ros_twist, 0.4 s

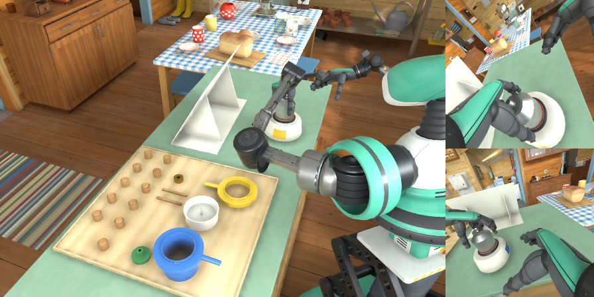R 650 -106 140, -28 71 -65, 92 39 4, 96, tips 15 -12 123, 21 106 124, 4 106 125, -13 107 122, -28 104 102. L 632 81 128, 0 -4 -100, -97 24 -1, 92, tips 15 6 124, 24 -100 125, 6 -100 125, -10 -42 59, -22 -41 53. Base. Camera -385 715 858, 73 -27 -63, -35 -94 0

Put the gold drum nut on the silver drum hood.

right_twist: {linear: {x: -0.001, y: -0.011, z: 0.006}, angular: {x: 0.00, y: 0.00, z: 0.00}}
right_gripper: {position: 0.096}
right_thumb: {thumb_x: 0.000, thumb_y: 0.000, thumb_z: 0.000}
right_index: {index_x: 0.000, index_y: 0.000, index_z: 0.000}
right_middle: {middle_x: 0.000, middle_y: 0.000, middle_z: 0.000}
right_ring: {ring_x: 0.000, ring_y: 0.000, ring_z: 0.000}
right_little: {little_x: 0.000, little_y: 0.000, little_z: 0.000}
left_twist: {linear: {x: 0.001, y: 0.000, z: 0.014}, angular: {x: 0.00, y: 0.00, z: 0.00}}
left_gripper: {position: 0.092}
left_thumb: {thumb_x: 0.000, thumb_y: 0.000, thumb_z: 0.000}
left_index: {index_x: -0.002, index_y: 0.004, index_z: 0.000}
left_middle: {middle_x: 0.000, middle_y: 0.004, middle_z: 0.000}
left_ring: {ring_x: 0.000, ring_y: 0.001, ring_z: 0.007}
left_little: {little_x: 0.000, little_y: 0.001, little_z: 0.007}
cmd_vel: {linear: {x: 0.000, y: 0.000}, angular: {z: 0.000}}
